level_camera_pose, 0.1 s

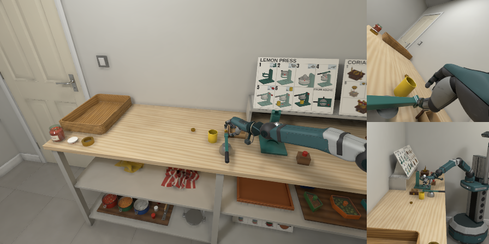R 225 626 904, -34 82 46, -49 -58 65, 18, tips 15 24 124, 16 70 125, 6 43 74. Base. Camera 725, -2 53 85, 100 3 0
R556657476466582546451442565018t500500500i500500500m500500500 B500500500

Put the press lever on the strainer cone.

R556656475467582546448443564019t500499500i499500500m500500501
